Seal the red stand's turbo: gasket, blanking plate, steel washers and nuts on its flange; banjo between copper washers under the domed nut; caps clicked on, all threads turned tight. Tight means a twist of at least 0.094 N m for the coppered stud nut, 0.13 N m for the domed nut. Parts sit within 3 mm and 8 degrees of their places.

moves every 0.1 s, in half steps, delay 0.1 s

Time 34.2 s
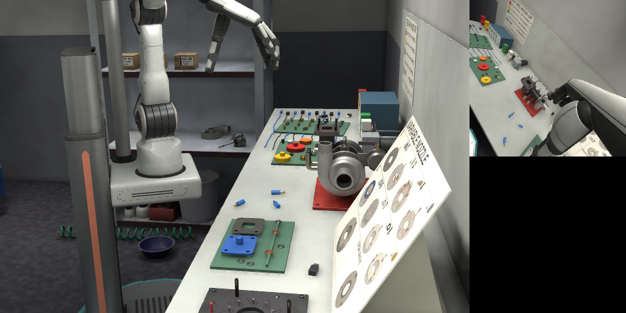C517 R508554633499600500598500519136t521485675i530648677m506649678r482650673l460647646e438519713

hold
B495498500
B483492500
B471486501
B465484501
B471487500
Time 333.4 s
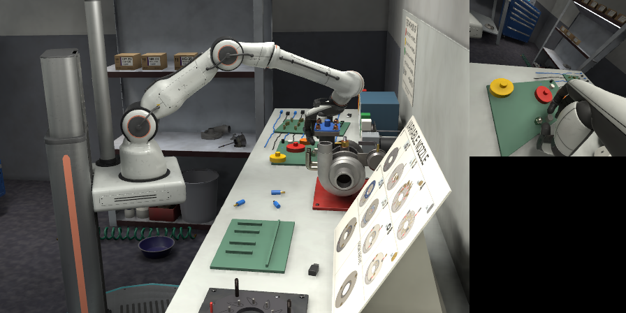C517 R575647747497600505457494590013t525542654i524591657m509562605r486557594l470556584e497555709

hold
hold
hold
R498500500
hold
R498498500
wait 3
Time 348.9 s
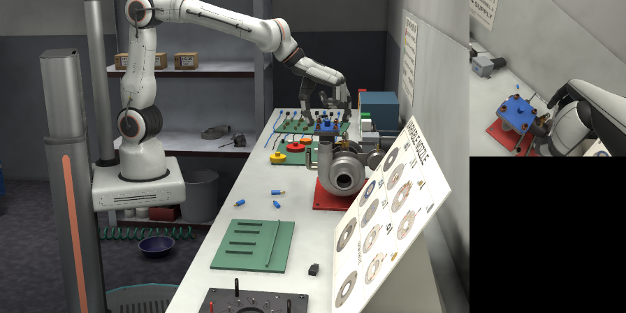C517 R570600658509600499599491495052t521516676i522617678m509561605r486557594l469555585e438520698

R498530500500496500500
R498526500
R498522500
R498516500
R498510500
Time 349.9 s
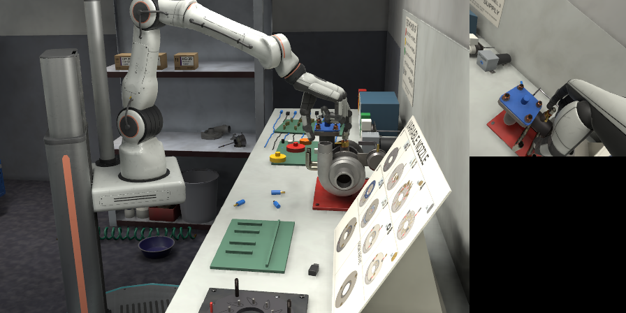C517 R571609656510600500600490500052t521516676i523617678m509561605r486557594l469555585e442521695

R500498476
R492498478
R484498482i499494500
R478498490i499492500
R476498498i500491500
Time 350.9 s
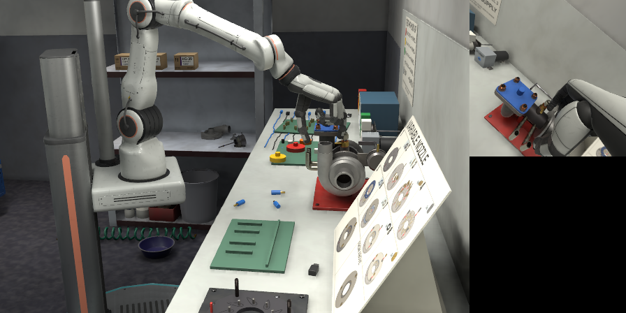C517 R566609651510599499599490498049t521516676i520610677m509561605r486557594l469555585e439520695

R512498520i502505500
R518498512i501508501
R522498504i500511501
R522498494i499513501
R516498486i498512500
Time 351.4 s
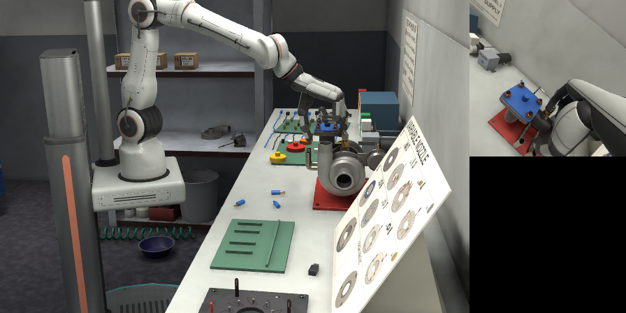C517 R569609656509600500600491499048t522516677i524610678m509561605r486557594l469555585e441521696

R510498478i497509500
R500498476i497503500
R492498478i497499500
R486498486i498496500
R482498492i499495500
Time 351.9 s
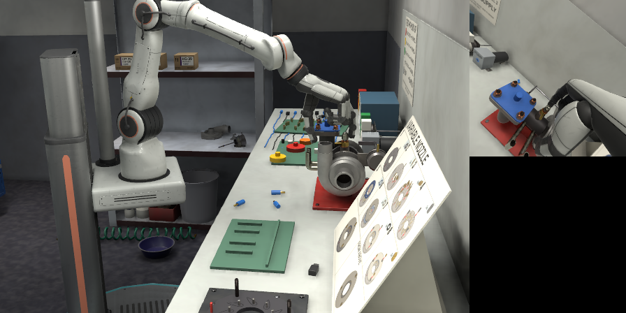C517 R571609651510600500600490499056t521516676i521624678m509561605r486557594l469555585e444521693

R478498500i500493500
R478498506i501492500
R480500514i503491500
R486500522i504490500
R494500528i504492500
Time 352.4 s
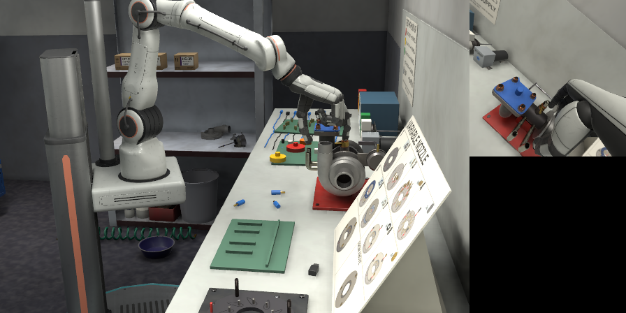C517 R566609650510599499599490498053t521516676i518618677m509561605r486557594l469555585e440520695

R504500532i505496500
R514500530
R520500516i502505501
R520498504i501508501
R520500496i500511501
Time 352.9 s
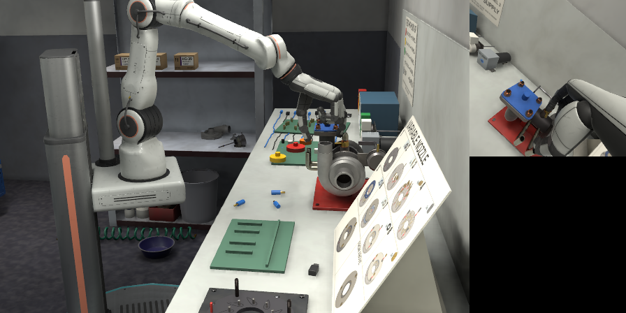C517 R568609656510600500600490499048t522516677i524608678m509561605r486557594l469555585e441520696

R518500486i499511500
R512498480i498511500
R502498476i498507500
R494498478i497501500
R486498482i497497500
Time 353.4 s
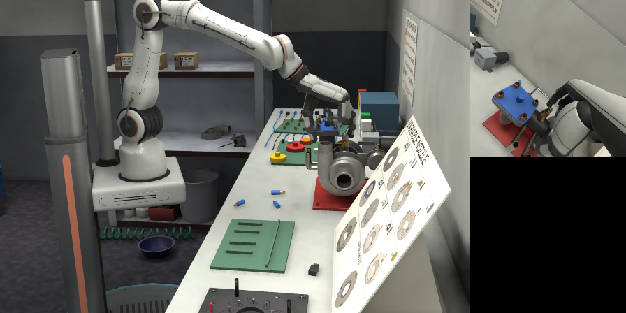C517 R571610652509600500600491500056t521516676i524624678m509561605r486557594l469555585e444521693

R480498488i497494500
R478498498i498493500
R478498508i500491500
R480500516i501490500
R486500522i503489501
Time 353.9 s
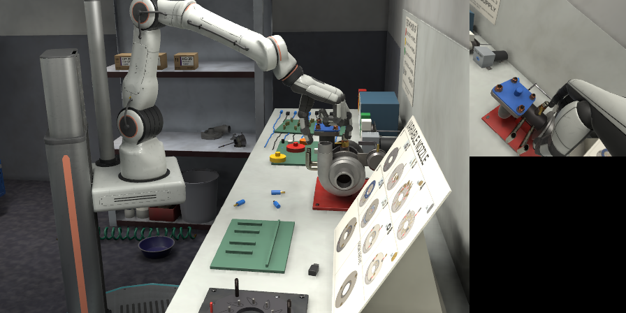C517 R567609650510599499599490498056t521516676i517623677m509561605r486557594l469555585e440520695

R496502528i504491501
R504502532i504494501
R512504530i504500500
R516504516i502504500
Ri501507500
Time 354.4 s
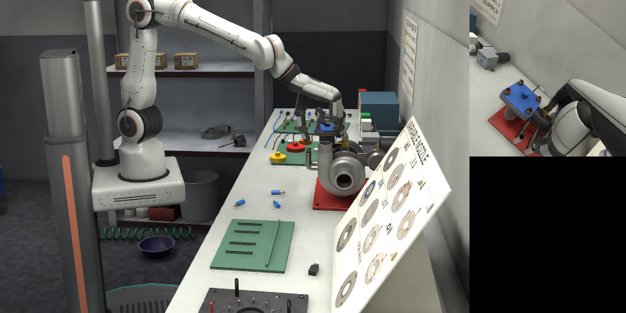C517 R567609655510599499599490498048t521516677i522608678m509561605r486557594l469555585e439520696

Ri500511501
R502500500i499511501
Ri499510500
R502498498i498508500
R510498496i498508499
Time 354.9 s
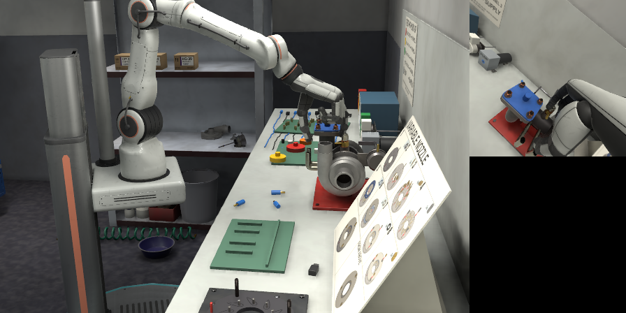C517 R568610656510600500600490500051t521516677i524615678m509561605r486557594l469555585e440520696

R518498492i497507499
R518500486
R512498480i497503500
R502500478i497499500
R496498480i498496500
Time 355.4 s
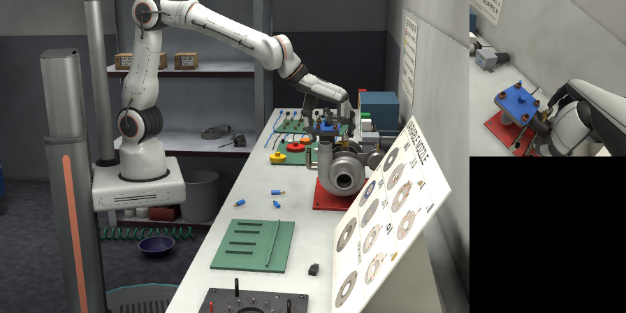C517 R571610654509600500600491500056t521516676i521624678m509561605r486557594l469555585e444521694

R488498484i500495500
R482498488i501494500
R478500496i501493500
R478500506i502492501
R480500514
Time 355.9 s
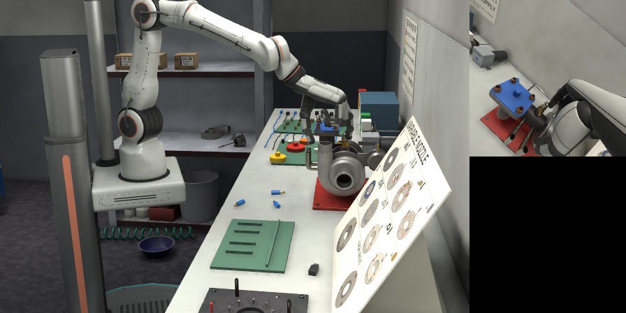C517 R568610649510599500599490499055t521516676i518622677m509561605r486557594l469555585e441521694

R484500520i504491501
R494500526
R502502530i504498500
R512502526i503503500
R516500516i501505500
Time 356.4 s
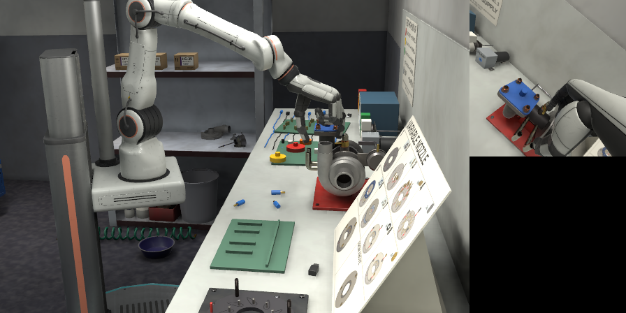C517 R566610653510599500599490498049t521516676i522610678m509561605r486557594l469555585e439520696

R520500506i501509500
R522500498i500512501
R520500488i498512500
R514498480i498511500
R504498476i498506500
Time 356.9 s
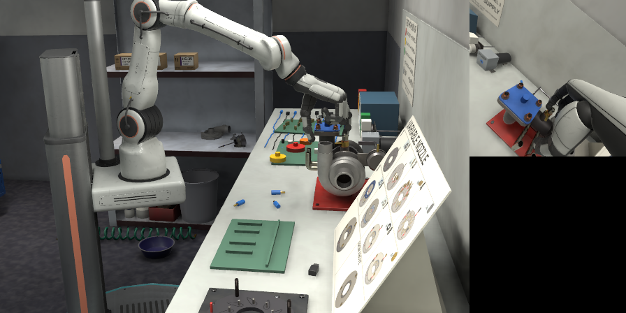C517 R571610655509600500600491500052t522516677i525617678m509561605r486557594l469555585e443521695

R496498478i497500500
R488498484i497497500
R482498488i498495500
R478498496i499493500
R478500504i501492500
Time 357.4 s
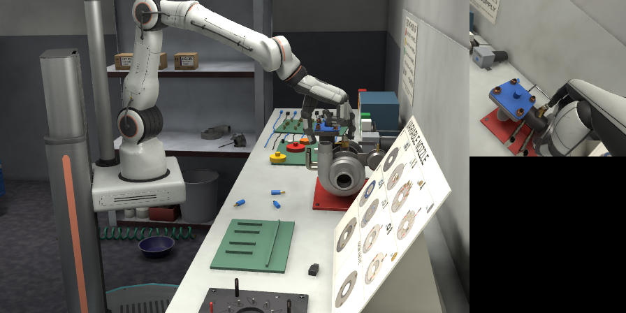C517 R570610650510600500600490499056t521516676i520625678m509561605r486557594l469555585e443521693

R480500514i502492500
R484502520i503490500
R490502526i504487501
R498506530i505488501
R508506534
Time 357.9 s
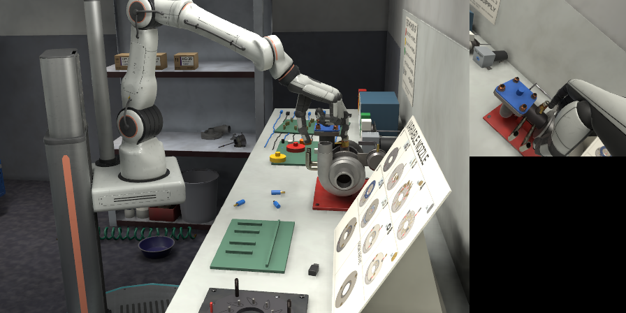C517 R566609651511599498599489497054t521516676i518621677m509561605r486557594l469555585e439520696

R514506536i506489500
R518508532
R520510528i507493500
R518510522
R514510516i507500501
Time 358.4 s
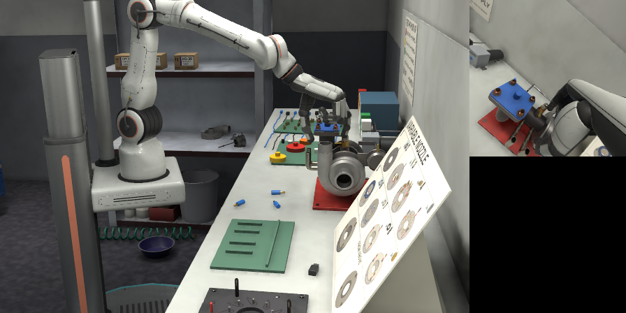C517 R570609650511599497599488494048t521516677i519609677m509561605r486557594l469555585e441521695

R508512510i507504502
R502512506i507508502
R494512504i507510502
R488514506i506512501
R484514510i505512501
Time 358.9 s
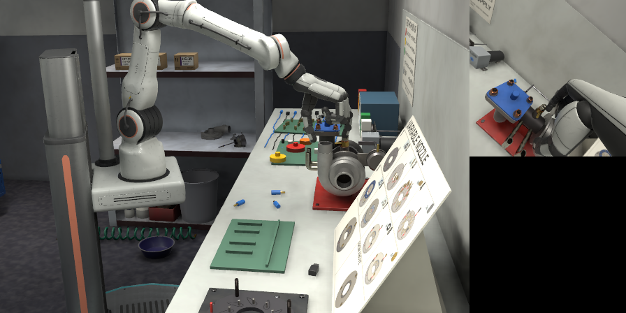C517 R570608649512599498599488497048t522516677i524610678m509561605r486557594l469555585e442521694

R482514514i503511501
R484512522i503508501
R488512528i502505500
R494512532
R502510536i504499500
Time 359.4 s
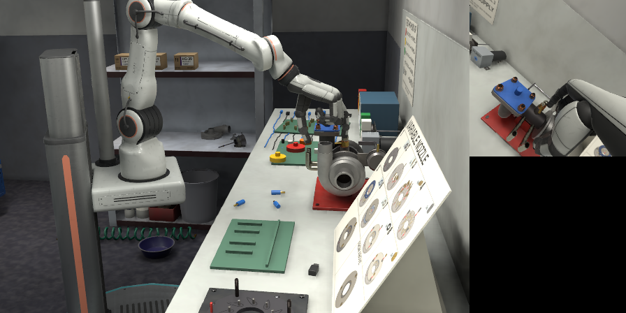C517 R566609650512599498599488496055t521516676i521623678m509561605r486557594l469555585e439520696

R510510538i505497501
R516510536i507496501
R520510532i509497501
R522512528i509499501
R522512522
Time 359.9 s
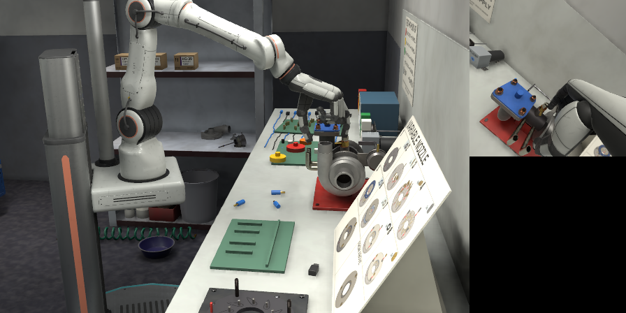C517 R568609651512599497599488494052t521516676i518616677m509561605r486557594l469555585e439520696

R520514514i510505502
R520514508i510508502
R520510502i509511502
R512500494i506504500
R502476484i498500500
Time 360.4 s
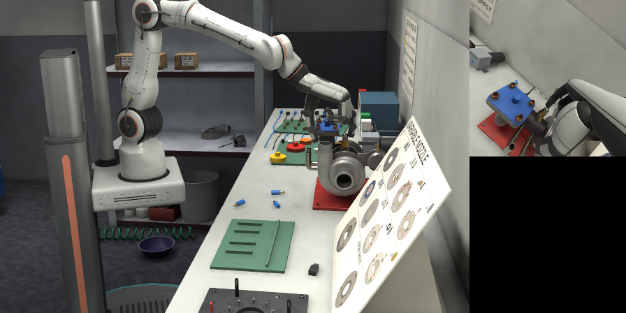C517 R573610652510599499599490498053t522516677i529619679m509561605r486557594l469555585e445522694

R496468490i495498499
R494470496i494497499
R496478500i495498499
R498490500
hold
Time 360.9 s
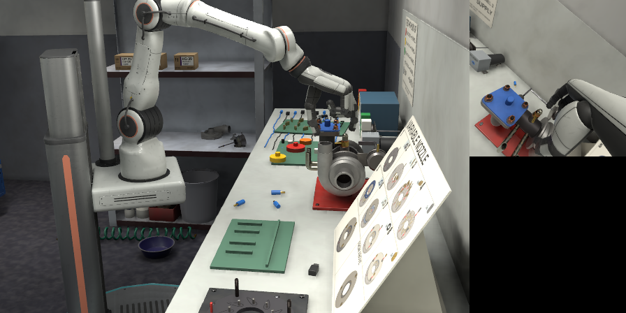C517 R573603648510600500600490499052t521516676i523617678m509561605r486557594l469555585e445522693

Ri499500500
hold
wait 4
R498492500t500504499i500494497
R498488500500498500500t500508494i500488487
R500486500500492500500t501512485i502487482
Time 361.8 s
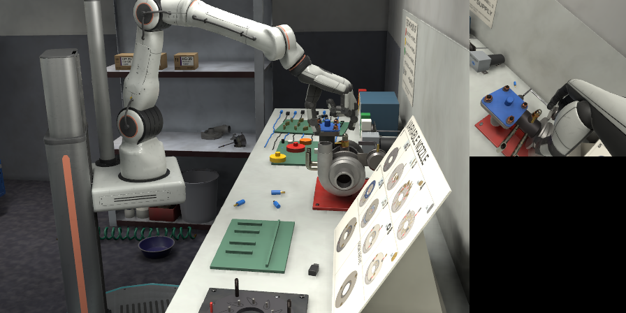C517 R573602648510600500600490499047t522518676i521613676m509561605r486557594l469555585e445522693

R502490502500484500500t501509484i502489484
R504490502500478500500t500502492i502490491
R506488502500472500500t501505492i502490497
R508490504500468502500t502510494i501494499
R512492506502466502500t502511495i501495500
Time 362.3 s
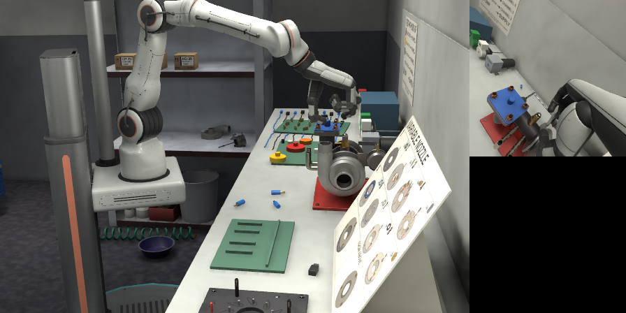C517 R575599649509600501597491522022t523534656i525592656m509561605r486557594l469555585e450523689

R514496508502464502500t501508498i500497500
R514498508500462500500t500504500
R516498508500462500500
R516498508502462502500t500502500
R516502508502460502500t500498500
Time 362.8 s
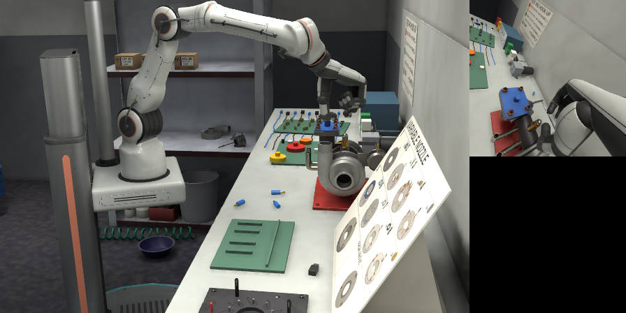C517 R579598651507600504584492554012t524542655i525590656m509561605r486557594l469555585e462530681

R516506506500460502500t500501499i500496499m500500499r500500499l501500499
R512510506500462502500t500501500i500499500m500501501r499500500l501500500
R508512506500462502500t500503499i500498499m500501500r500500499l500500499
R504514504500462502500t500502500i500501500m500500501r500500501l500500501
R502516502500462502500
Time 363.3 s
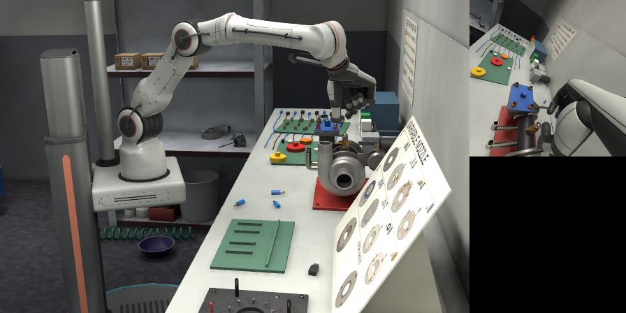C517 R582601652504600505558493581010t524544654i525588656m509562605r486557593l470555584e476542672

R500518502500464502500l501500500
R498516502500466502500
R498514502500468502500
R498516502500472502500
R498524502500484502500
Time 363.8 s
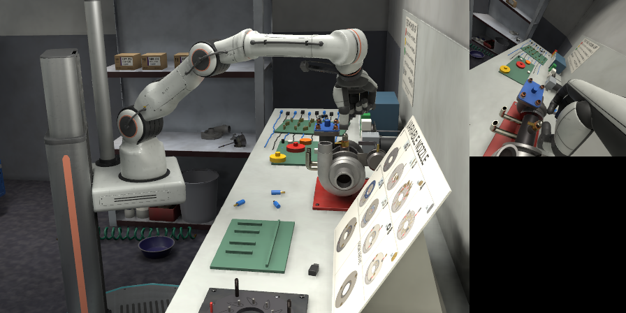C517 R583605652502600506532494595009t524544654i525589656m509561605r486557594l470555585e486553668

R498530502500494502500
R496528502
R496522502
R498514502
R498508502
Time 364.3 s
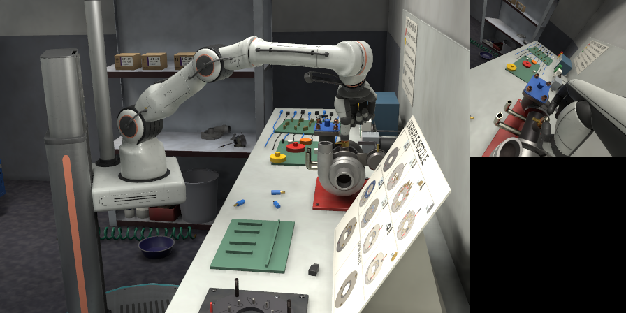C517 R582613653501600506527494596009t524544654i525589656m509561605r486557594l470555585e488557667

R498504500
hold
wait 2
Rt500505500i500496500
hold
Ri500496500
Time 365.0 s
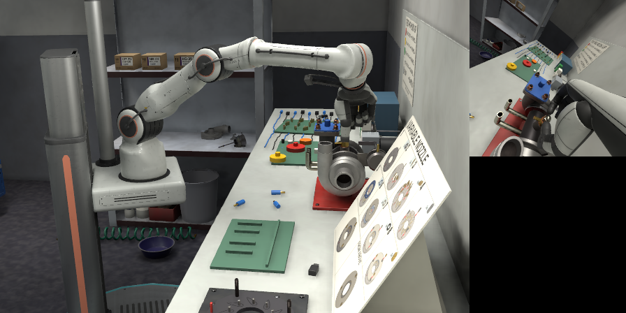C517 R583614652501600506527494596008t524546654i525588656m509561605r486557594l470555585e488557667

Rt500498500i500496500
Ri500496500
Ri500499500
R498498502t501506498i501496497m500500498r500500498l500500499
Rt502512495i502490494m500500496r500500496l500500496
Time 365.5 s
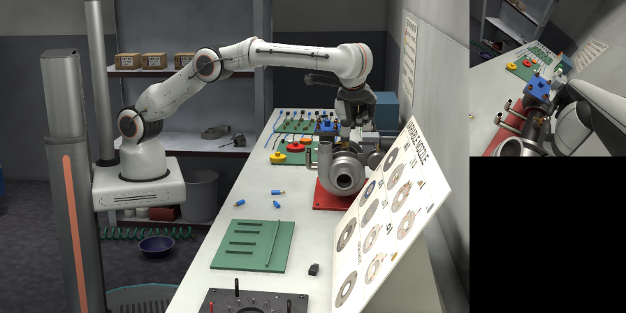C517 R583614653501600506527494596004t524547654i526583656m509561605r486557594l470555584e488557667

Rt502516493i503486492m500499495r500500496l501500496
Rm500500495r500500496l501501496
Rt501515494i502486494m500500495r500500496l501501496
Rm500500496r500500496
R498498502500510500500m500500496r500501496l500501497
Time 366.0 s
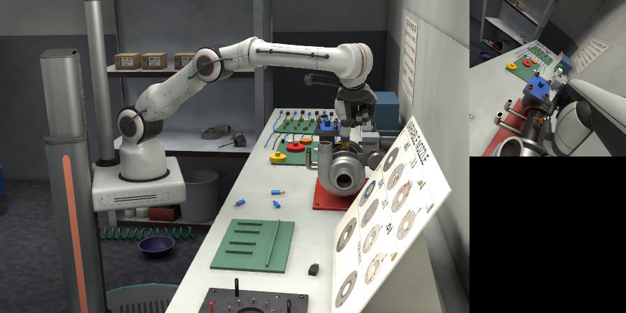C517 R583614652501600506527494596001t524549654i526582656m509561597r486557587l470556578e489557667

R498500500500526500500t502516493m500500496r500501496l500501497
R496500500500544498500i503486492m500500496r500501496l500501497
R496500500498560498500m500501496r500501496l500501497
R496498500498570498500
R496498500498576498500m500502498r499502498l500501498
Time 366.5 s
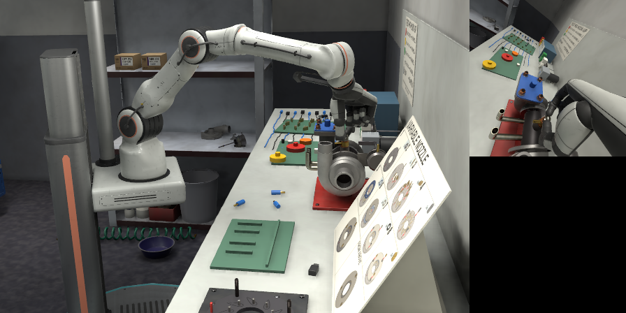C517 R583614652502600505560495580001t524549654i526581656m510562591r486558581l469558574e479544671

R496498500498578498500
R496498502498570498500
R496498502498556498500m500501499r500502499l500501500
R496498502498532498500
R498500502498512498500
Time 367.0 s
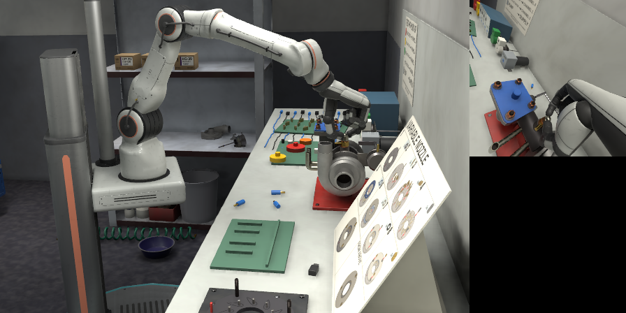C517 R582614652505600502595495531003t522549655i526582656m509564589r486560580l469559572e462529683

R498500500
hold
Rt505513494i502488494
Rt502505498i501495498
Rt500499500i500501500
hold
Rt500498500i500502500
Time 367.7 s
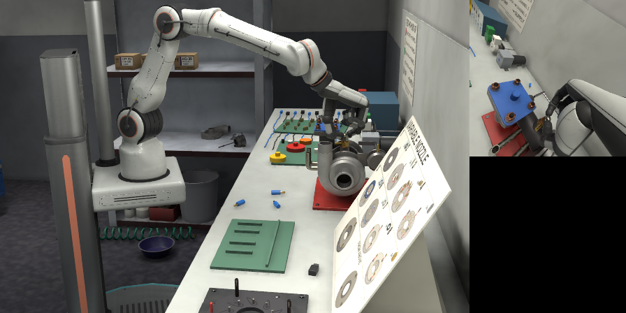C517 R582614652505600502595494529003t522549655i527582657m509564589r486561579l468560572e460528684

Rt500497500i499503500
Rt500495500i499506500m500499502r500499501l500499501
Rt502496500i499505500m500499508r500498506l501497504
Rt502499500i499503500m500497510r500498505l502496506
Rm499498510r500498509l501499506
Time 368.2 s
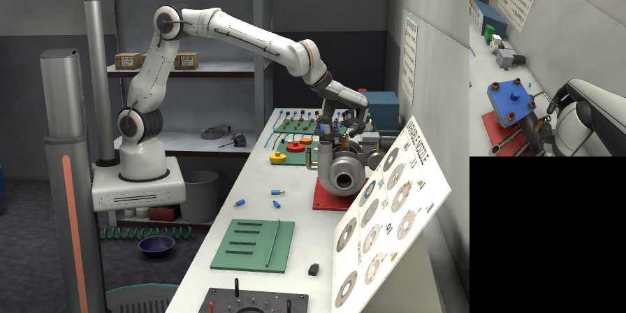C517 R582614652505600502596495529011t523543654i525589657m509563594r486559583l469557575e460528684

Rt501501500m499500508l501499504
Rr500499507
Rm500500503r500500503l500500502
R498494502m500500502r500500503l500500502
R498488502l500500503
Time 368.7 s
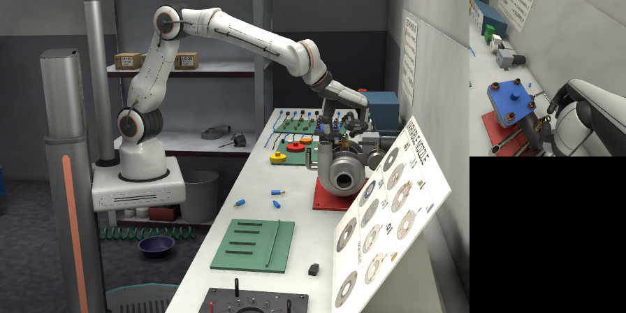C517 R582614652505600502596495529010t524544654i525590657m509561604r486557592l469556581e460528684

R498484502
R498482500l501500502
hold
R498494500
hold
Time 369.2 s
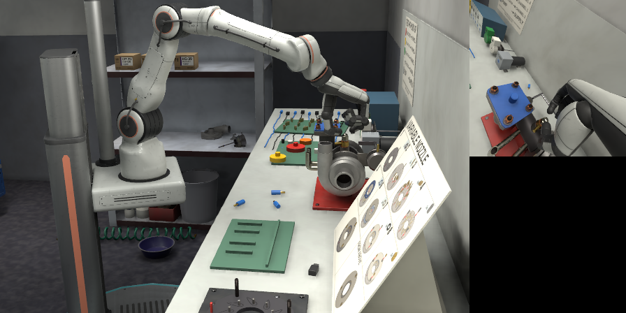C517 R582611652505600501596494529010t524544654i525590657m509561605r486557594l470556584e460528685

hold
R498504502500486500500
R498510502500472500500
R498514500500466500500
R498512500502466500500
R498506500502478500500
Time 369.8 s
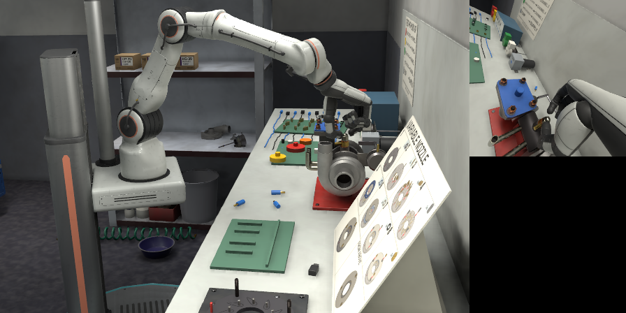C517 R582613652505600502588495548010t524544654i525590657m509561605r486557594l470556584e463530682

hold
hold
R498498500
Rt500503500i500497500
Rt500505500i500495500
Ri500495500
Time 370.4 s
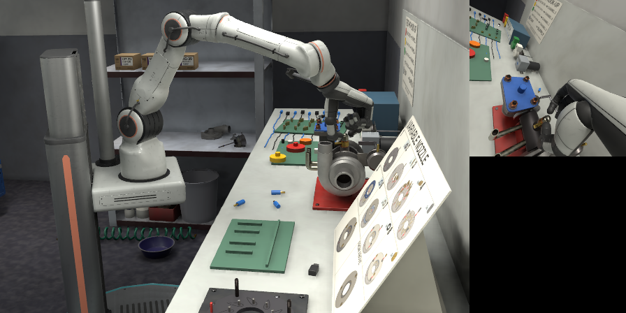C517 R582614652505600503584494553008t524546654i525588657m509561605r486557594l470556584e466533679

Ri501495500
Rt501497500i501494500
Ri501494500
Rt501500500i500499499
Rt501507497i501494496m500500498r500500498l500500499
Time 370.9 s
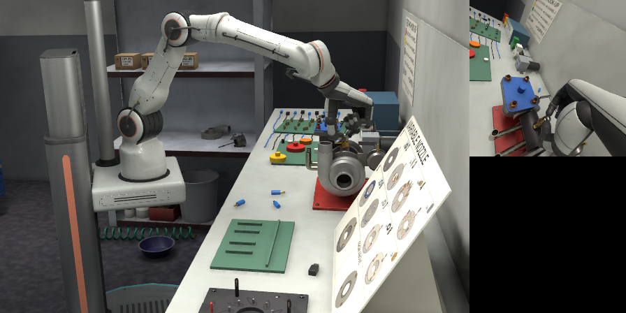C517 R582614652505600504584494553005t525546655i526582658m509562605r486557594l470556584e466532679

Rt501514495i502489493m500500495r500500496l500500496
Rt501516493i502485492r500500496l501500496
Rm500500495r500500496l501501496
Rt502516493i503484492m500500496r500500496l501501496
R498498500500502500500m500500496r499500496
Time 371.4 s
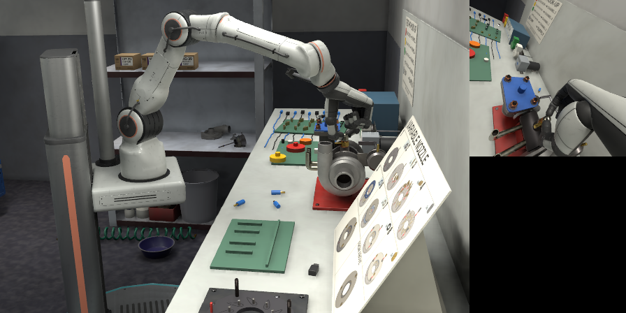C517 R582614652505600503585494553002t525549654i526581656m509562600r486557589l470556580e466532679

R498500500500516500500m500500496r499501496l500501497
R496500500498532500500m500500496r500501496l500501497
R496500500498546500500m500500496r500501496l500501497
R496500498500554500500i503485491m500501496r500501496l500501497
R496500498500554498500
